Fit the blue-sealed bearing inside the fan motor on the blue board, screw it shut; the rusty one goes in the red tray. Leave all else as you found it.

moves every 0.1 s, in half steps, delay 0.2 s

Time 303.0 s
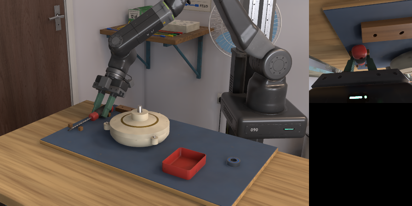C521 R453628550466579449583500445033e537513584

R486500473500500500510
R491500482500500500508
hold
hold
R503498501
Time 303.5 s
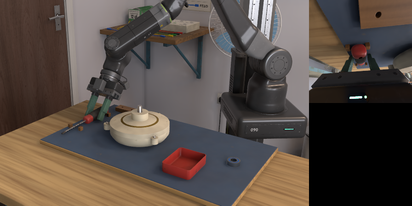C521 R449628544467579449584500445043e535515581

R509498512
R517498524
R521500529
R518500526
R512500515
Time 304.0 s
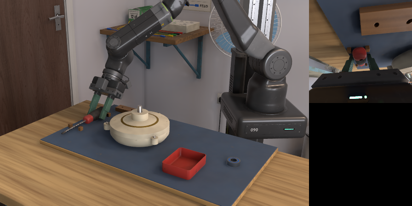C521 R451628547466579449584500445041e536514582

R506500506500500500460
hold
hold
hold
hold
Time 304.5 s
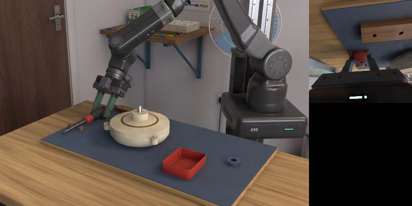C521 R453628550466579449584500445033e537513584

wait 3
R508464499507504495500
R518428498514510491500
R538416495522518486500
R554424491527526480500
R562426484529534475500
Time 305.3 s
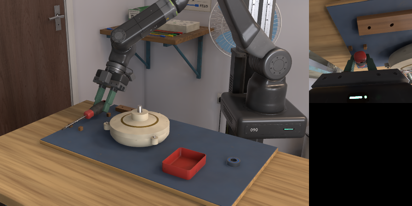C521 R455621550468583454582500442033e543508583

R567428478532540470500
R563428473531544463500
R557426469530548459500
R545428467525552457500
R536434464520556455500
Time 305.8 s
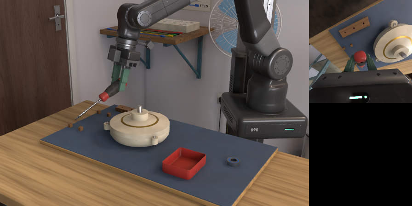C521 R471602545483598487559499419033e559500576

R521444463515560452500
R511452466508564452500
R499462475502568453500
R490468484495570455500
R484476497490572459500
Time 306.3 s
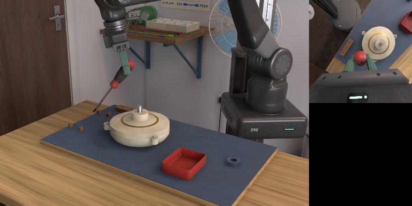C521 R479585536524597502508500400033e550508567

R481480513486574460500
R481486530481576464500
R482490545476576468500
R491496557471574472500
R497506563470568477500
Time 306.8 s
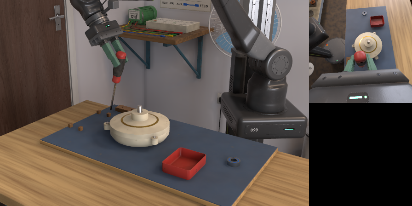C521 R475580536549582471449500414033e536516575

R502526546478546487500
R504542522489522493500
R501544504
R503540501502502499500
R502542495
